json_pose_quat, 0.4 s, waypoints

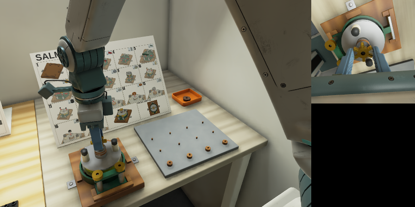R 485 180 902, 0 0 -100, 95 -31 0, 37. Base. Camera 53 256 1268, 74 -41 -53, -49 -87 -1
{"arm": {"position": [0.485, 0.180, 0.902], "rotation": [0.000, -0.809, -0.588, -0.001], "gripper": 0.037}, "base": [0.000, 0.000, 0.000]}

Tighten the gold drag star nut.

{"arm": {"position": [0.485, 0.180, 0.903], "rotation": [-0.001, -0.972, -0.236, 0.005], "gripper": 0.027}}
